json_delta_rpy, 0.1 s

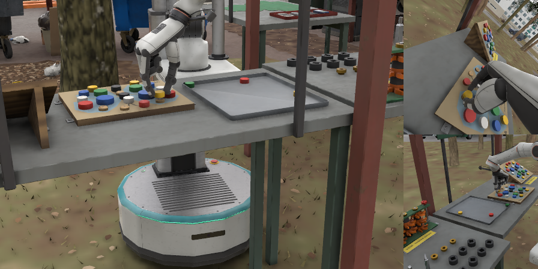R 689 -240 57, 0 0 -100, 22 -98 0, 12, tips 21 44 177, 21 91 179, 10 64 89, -15 60 80, -31 60 72. Camera 2175 -516 483, -90 24 -35, 26 97 -1

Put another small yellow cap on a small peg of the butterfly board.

{"arm": {"position": {"x": -0.1, "y": 0.2, "z": -1.9}, "grip": 0.00}}
